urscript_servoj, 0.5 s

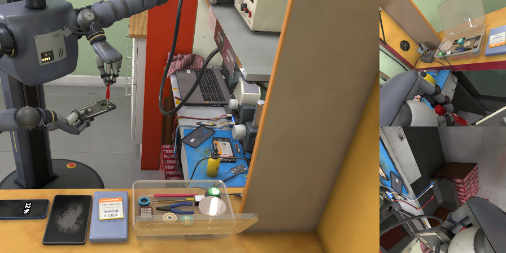R joints 23 61 -44 129 -82 35 -57, 394 -52 919, 7 97 24, 23 22 -95, 2, tips 14 37 124, 19 55 126, 3 53 126, -12 49 120, -27 49 109. L joints 121 26 -96 134 70 -86 108, 409 18 1033, 15 -6 -99, -99 6 -16, 0, tips 17 -39 124, 24 -53 125, 7 -55 125, -11 -43 56, -22 -42 51. Torso joints 613. Camera 1371 -853 1711, -47 69 -55, 78 61 10
servoj([0.3998, 1.0581, -0.7725, 2.2555, -1.4317, 0.6060, -0.9905]) # right
rq_move(250) # right
set_thumb([0.014, 0.037, 0.124]) # right
set_index([0.019, 0.055, 0.126]) # right
set_middle([0.003, 0.053, 0.126]) # right
set_ring([-0.012, 0.049, 0.120]) # right
set_little([-0.027, 0.049, 0.109]) # right
servoj([2.1110, 0.4473, -1.6687, 2.3402, 1.2277, -1.5067, 1.8860]) # left
rq_move(255) # left
set_thumb([0.017, -0.039, 0.124]) # left
set_index([0.024, -0.053, 0.125]) # left
set_middle([0.007, -0.055, 0.125]) # left
set_ring([-0.011, -0.043, 0.056]) # left
set_little([-0.022, -0.042, 0.051]) # left
set_torso([0.613])

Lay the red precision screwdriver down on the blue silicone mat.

servoj([0.4730, 1.0650, -0.7981, 2.2808, -1.5182, 0.6773, -0.8323]) # right
rq_move(255) # right
set_thumb([0.013, 0.065, 0.111]) # right
set_index([0.019, 0.032, 0.114]) # right
set_middle([0.004, 0.049, 0.124]) # right
set_ring([-0.012, 0.046, 0.118]) # right
servoj([2.1219, 0.4518, -1.6523, 2.3321, 1.2527, -1.5095, 1.8702]) # left
set_thumb([0.014, -0.052, 0.119]) # left
set_index([0.023, -0.049, 0.124]) # left
set_middle([0.006, -0.046, 0.121]) # left
set_little([-0.021, -0.041, 0.051]) # left
